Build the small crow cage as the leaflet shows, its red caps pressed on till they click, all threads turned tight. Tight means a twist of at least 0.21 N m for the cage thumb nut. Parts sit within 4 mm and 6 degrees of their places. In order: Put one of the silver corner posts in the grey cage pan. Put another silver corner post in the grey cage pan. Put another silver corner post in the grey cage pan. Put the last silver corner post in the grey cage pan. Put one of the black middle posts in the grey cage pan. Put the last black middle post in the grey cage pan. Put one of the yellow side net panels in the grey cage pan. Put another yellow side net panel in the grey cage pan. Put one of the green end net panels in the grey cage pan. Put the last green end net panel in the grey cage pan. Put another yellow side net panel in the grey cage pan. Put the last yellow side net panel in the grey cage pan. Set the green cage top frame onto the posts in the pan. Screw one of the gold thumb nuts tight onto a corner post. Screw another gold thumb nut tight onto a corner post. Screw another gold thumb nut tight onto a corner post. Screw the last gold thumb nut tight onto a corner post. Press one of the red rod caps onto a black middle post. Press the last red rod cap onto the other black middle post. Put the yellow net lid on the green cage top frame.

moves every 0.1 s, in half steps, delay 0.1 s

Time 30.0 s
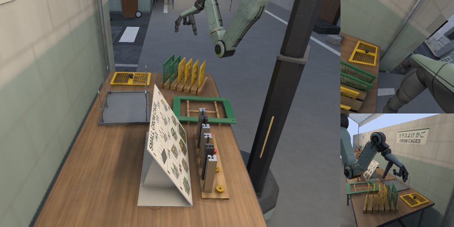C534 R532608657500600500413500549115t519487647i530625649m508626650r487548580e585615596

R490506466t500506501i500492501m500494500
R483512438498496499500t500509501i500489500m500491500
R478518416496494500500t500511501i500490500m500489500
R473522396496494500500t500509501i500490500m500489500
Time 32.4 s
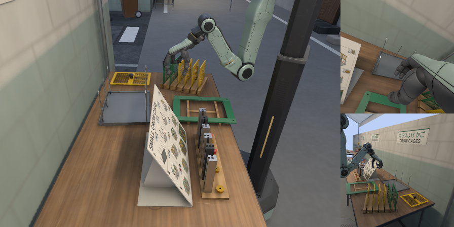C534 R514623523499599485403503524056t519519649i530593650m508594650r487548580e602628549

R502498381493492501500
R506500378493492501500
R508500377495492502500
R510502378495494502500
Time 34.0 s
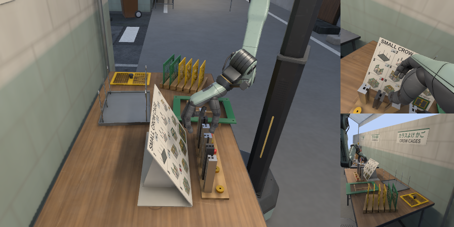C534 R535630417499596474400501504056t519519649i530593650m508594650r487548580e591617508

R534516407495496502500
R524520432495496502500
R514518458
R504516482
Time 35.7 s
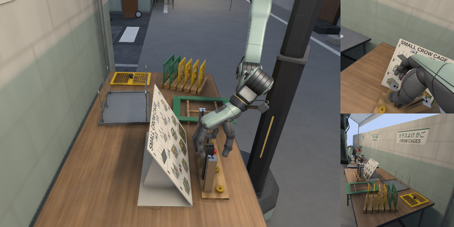C534 R542636397500596471400500501054t519520649i530593650m508593650r487548580e593611497

R501532503t500505500m500495500
R502536501t500504500i500496500m500495500
R500532500t500504500i500496500m500495500
R499522502t500504500i500496500m500495500
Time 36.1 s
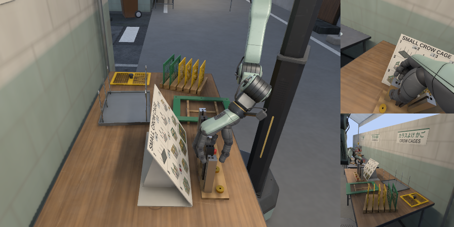C534 R542643398500596471400500501041t520527649i530587650m508586650r487548580e594612498

R499512502t500505500i500496500m500495500
R500506500t500505500i500496500m500495500
Rt500505500i500496500m500495500
Rt500505499i500496500m500495500
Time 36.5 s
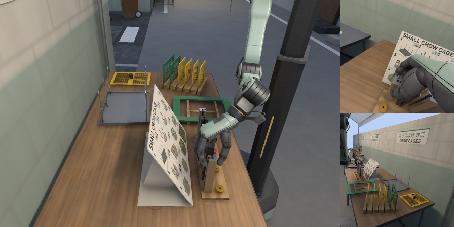C534 R542646398500596471400500501030t520532649i530582650m508580650r487548580e594613499

Rt500505500i500496500m500498500
R500498500t499500500i500496501m500501500
R500494500i500499500
R500480500t500508498i500498499m500495498r500500499
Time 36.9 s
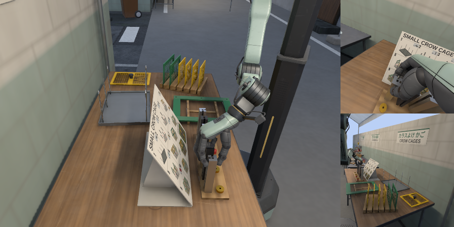C534 R542646398500596471400500501026t519534649i531579651m508579650r487548580e594613499

R500460500t502516496i499495498m500491497r500500496
R499438502t503521493i499492497m500489496
R496420503t502519494r500500496
R482412505501504498500t502519494i499491497r500500497
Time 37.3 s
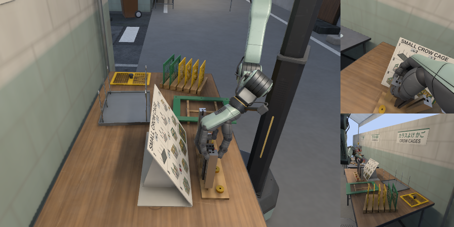C534 R542636398499596471400500501023t520536648i530578649m508578650r487548576e593612498

R465408508501508498500i499491498m499489497r500500497
R445408513503514499500r500500497
R429406519504520497500r500501497
R422404520504522497500
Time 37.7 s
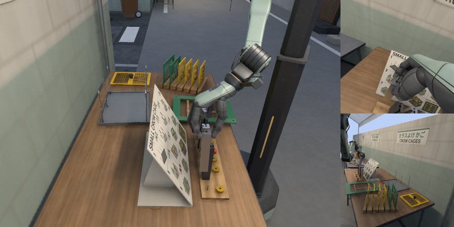C534 R532615400498596472400501509023t520536648i530578650m508577650r487549572e588606490

R419406521504522500500r500501497
R418406522504522500500
R419406525503522499500
R418406527503522499500r500501498
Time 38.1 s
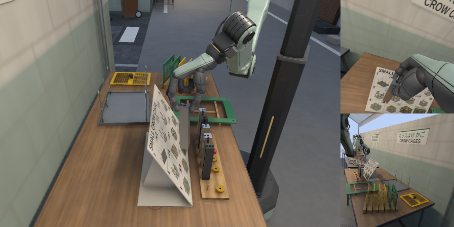C534 R514595405495597475403502526023t520536648i530578650m508577650r487550569e577593480

R418410531504522500500
R415422537504524500500
R412440544502526501500
R405462554502528501500
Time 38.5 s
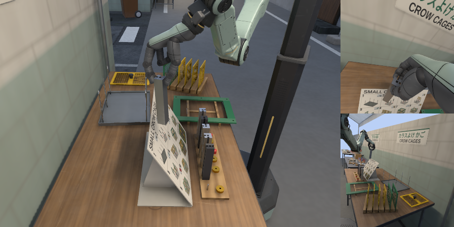C534 R495577413492597478410502543023t520536648i530578650m508577650r487551567e564577474

R401480563502530501500
R400492569502530501500
R403496575502530501500
R405498581501532503500
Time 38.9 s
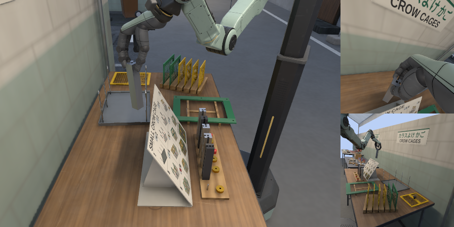C534 R473573427487598482422501562023t520536648i530578650m508577651r487551567e552568476

R408498584501532503500
R413498587501532503500
R416498590501532503500
R422498596500530504500
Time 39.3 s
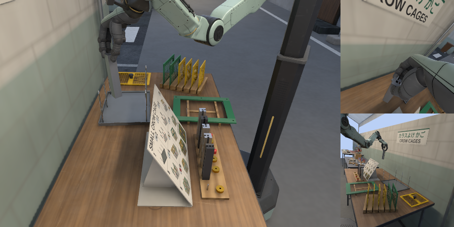C534 R453573446482598487439500580023t520536648i530578650m508577651r487551567e540561483

R429498601500532504500
R435498606500532504500
R441498609500532504500
R446500612497534505500
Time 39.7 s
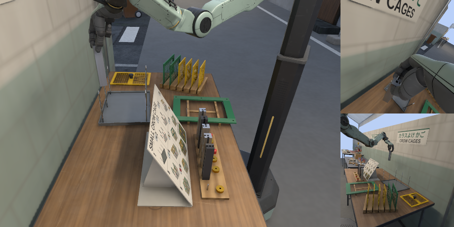C534 R437573469477597491460499592023t520536648i530578650m508577651r487551567e530556492

R450498612497534505500
R456500605497530505500
R462498593497526505500
R473498569500520504500
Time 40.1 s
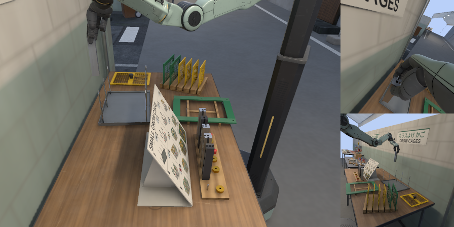C534 R426573493472596495483500599023t520536648i530578650m508577651r487551567e522553503

R484498543501514503500
R493498519
hold
hold
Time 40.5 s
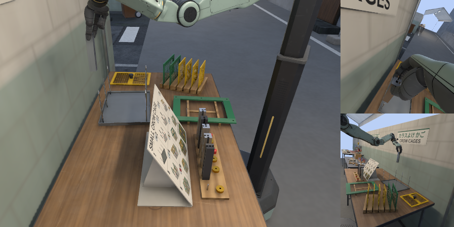C534 R422573501470595498492500600023t520536648i530578650m508577651r487551567e518550508

hold
R502500501
R502508501e500508500
R500522500e500520500
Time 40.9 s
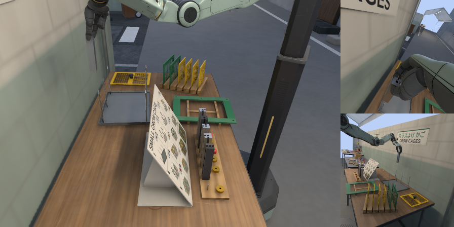C534 R422573501470595498492500600023t520536648i530578650m508577651r487551567e518550507

R501538498e500534500
R500544500t501518495m499489495r499501500e500540500
R500538500e500538500
R502534501e500536500
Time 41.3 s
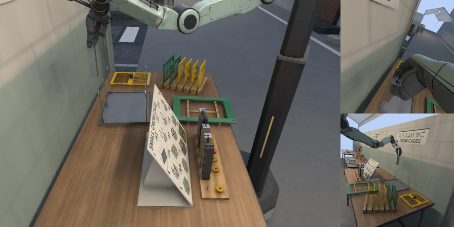C534 R422582501470595498492500600023t520536649i530578650m508577650r486551567e519557508

R502530501e500532500
R502528501e498530499
R500528500e498530499
R500532500e498534499
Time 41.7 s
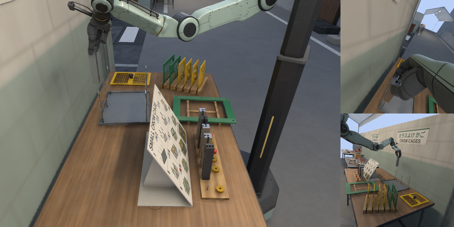C534 R423589501470595498492500600023t520536649i530578650m508577650r486552567e519565508

R500534500e500536500
R502528501e498532499
R502512501e498518499
Re498506499
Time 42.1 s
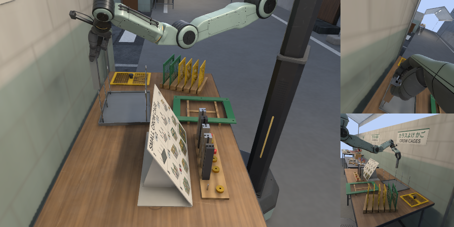C534 R422596501470595498492500600023t520536649i530578650m508577650r486552567e518572507

hold
hold
R500500500
hold
hold
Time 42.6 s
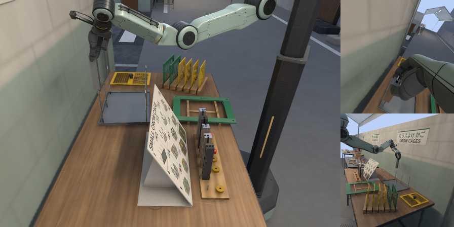C534 R422595501470595498492500600023t520536649i530578650m508577650r486552567e518573507

hold
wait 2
R503502504
R504506506
R504512506
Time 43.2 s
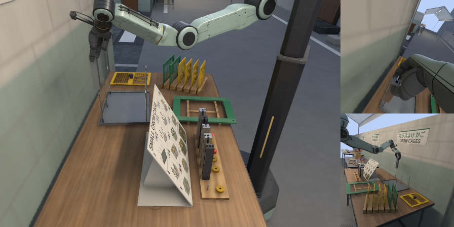C534 R423596501470595498492500600023t520536649i530578650m508577650r486552567e518573508

R503516504
R499516502
R500514500
R500516500
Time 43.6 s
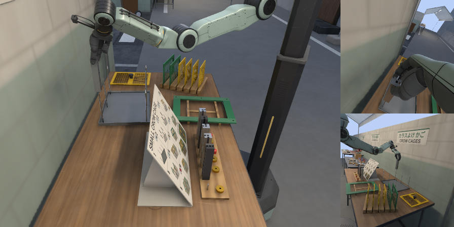C534 R423599502470595498492500600023t520536649i530578650m508577650r486552567e519576508

R500514500
R502508501t500519494m500490496
hold
hold
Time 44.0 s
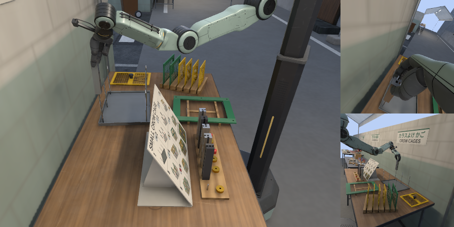C534 R423602502470595498492500600023t520536649i530578650m508577650r486552567e519578508

hold
R500498500
R500500500
R501506498
R501516498503498499500
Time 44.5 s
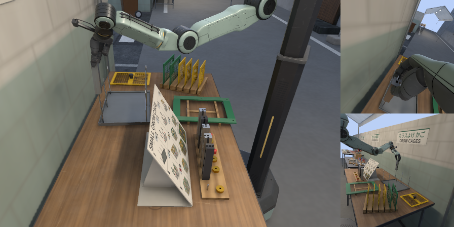C534 R423602502470595498492500600023t520536649i530578650m508577650r486552567e519578508

R500536496503494499500
R500558496503494499500
R499578497
R501586498
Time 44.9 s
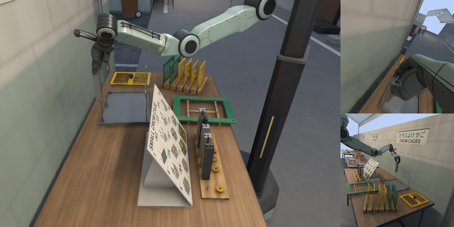C534 R423612501471596499489498599023t520536649i530578650m508577650r486552567e521582508

R502594501
R500592500
R500584500
R502574501
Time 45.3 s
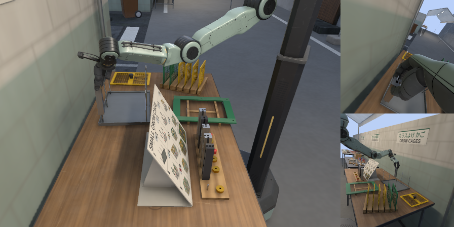C534 R423633501471596499489498599023t520536649i530578650m508577650r486552567e523589509

R502556501
R500536500
R500520500
R502510501
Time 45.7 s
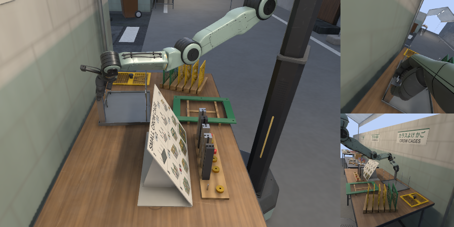C534 R423644501471596499489498599023t520536649i530578650m508577650r486552567e524591510

hold
R500500500
hold
hold
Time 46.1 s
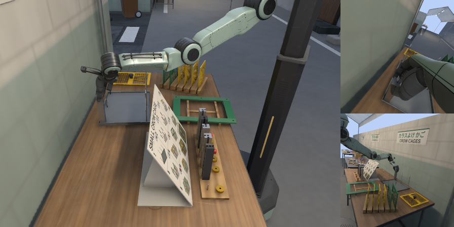C534 R423645501471596499489498599023t520536649i530578650m508577650r486552567e524591510

Rt501514496i499494498m500492497
R500498500t500505499i500498499m500497499
Rt500499500i500501500m500501500
hold
Ri500501500m500501500
Rt500499500i500501500m500501500
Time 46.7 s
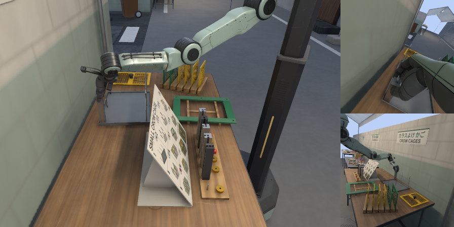C534 R423645501471596499489498599026t520533649i530579650m508579650r486552567e524591510

Rt500497500i500503500m500503500
Rt500493499i500507500m500507499r500499503
Rt500491500i500510501m500509500r500499506
Rt500489500i500511500m500510500r500499506
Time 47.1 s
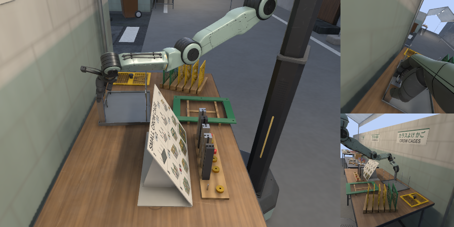C534 R423645501471596499489498599036t520529648i530584650m508584650r486551569e524591510

Rt500491500i500509500m500508500r501499507
Ri500504500r501499506
Rr500498505
R502498501m500501500r500499503
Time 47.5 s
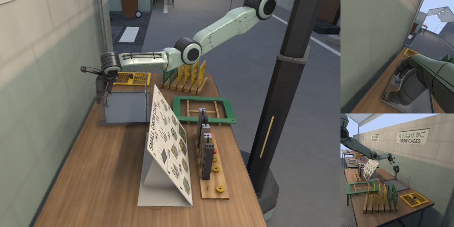C534 R423645501471596499489498599055t519519648i530594650m508593650r487549578e524591510

R502492501
R500484500e500484500
R500474500e500468500
R500464500e500460500
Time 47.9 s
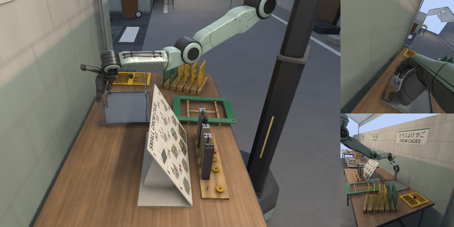C534 R423642501471596499489498599056t519519648i530594650m508594650r487549580e524590510

R502458501e500462500
R500450500e500460500
R500452500e500460500
R500458500e500460500
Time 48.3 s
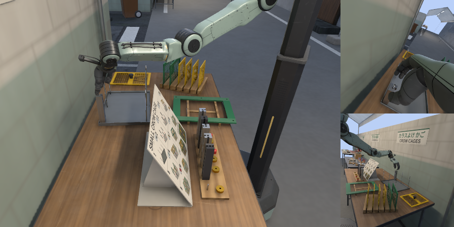C534 R423632501471596499489498599056t519519648i530594650m508594650r487549580e524581510

R502460501e500462500
R500460500e500462500
R500466500e500464500
R500466500e500464500
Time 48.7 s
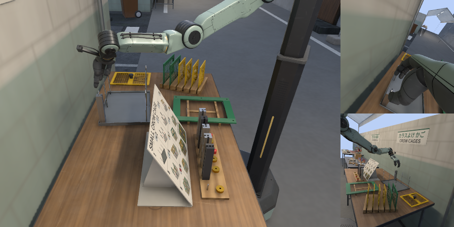C534 R423623501471596499489498599056t519519648i530594650m508594650r487549580e524573510

R500464500e500464500
R500464500e500464500
R502464501e502464501
R502460501e502462501
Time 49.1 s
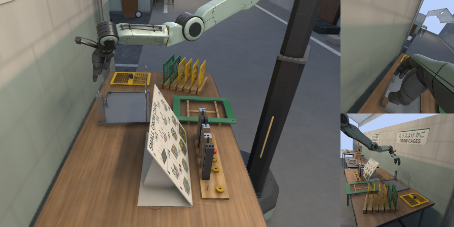C534 R423616501471596499489498599056t519519648i530594650m508594650r487549580e524565510

R500460500e500460500
R500464500e500462500
R500464500e500462500
R499462502e500462500
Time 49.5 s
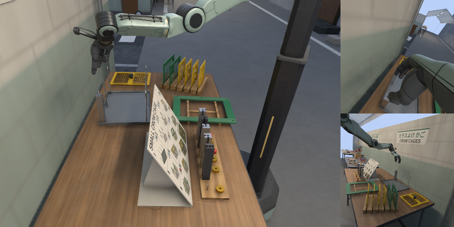C534 R423607501471596499489498599056t519519648i530594650m508594650r487549580e524556510

R499462502e500462500
R502462501e500464500
R502464501e501462498
R500460500e500460500
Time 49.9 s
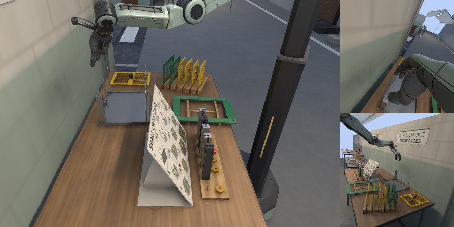C534 R423599501471596499489498599056t519519648i530594650m508594650r487549580e524548510

R500460500e500460500
R500462500e500460500
R500462500e500460500
R500464500e500462500
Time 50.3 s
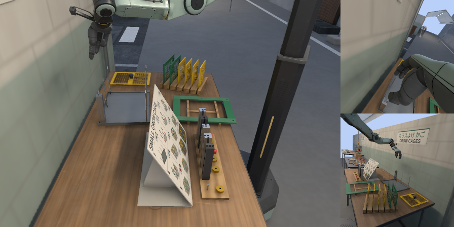C534 R423590501471596499489498599056t519519648i530594650m508594650r487549580e524539510

R500472500e500464500
R502482501e500472500
hold
hold
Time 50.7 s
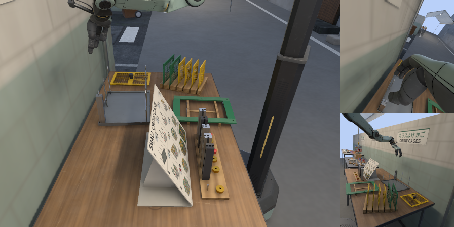C534 R423585501471596499489498599056t519519648i530594650m508594650r487549580e524531510

hold
hold
hold
R512502493502496501500
R528508483503492499500
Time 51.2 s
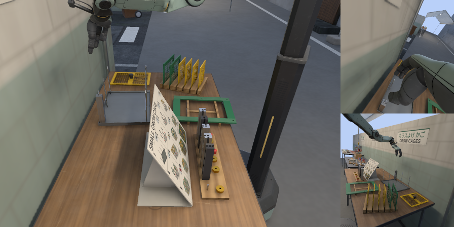C534 R423585501471596499489498599056t519519648i530594650m508594650r487549580e524531510

R551516469504488497500
R565518458506484496500
R581526448506478496500
R592530442507474495500
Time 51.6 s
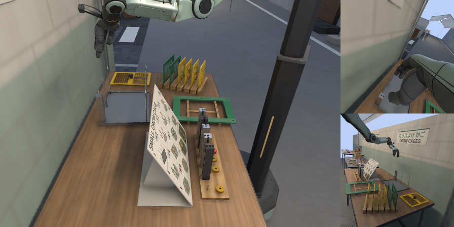C534 R433588495473596499480495598056t519519648i530594650m508594650r487549580e533544509

R602532441507472495500
R604532441507472495500
R604536446508470493500
R603536448508470493500
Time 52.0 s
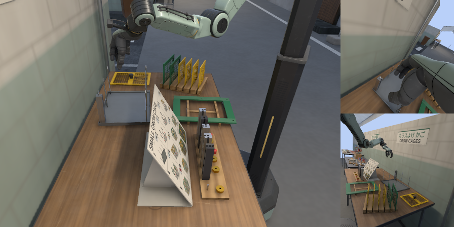C534 R454595482476597499460491591056t519519648i530594650m508594650r487549580e551562508

R604538450508470493500
R606538451506468492500
R605538453506466492500
R604540455506464492500
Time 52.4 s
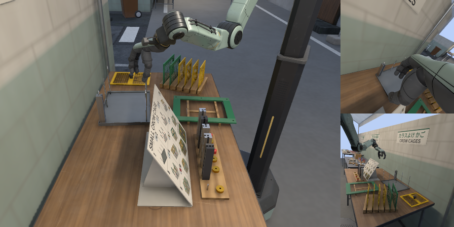C534 R478603470481598499439489578056t519519648i530594650m508594650r487549580e568573510

R604542455506464492500
R604544455504462491500
R602544454504460491500
R602546454504460491500
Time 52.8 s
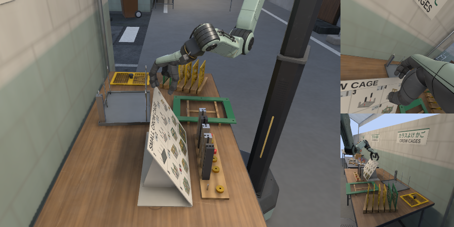C534 R501612460487599500419489557056t519519648i530594650m508594650r487549580e583581515

R601548456503458488500
R600550455503456488500
R595550455501458489500
R589548459500460491500
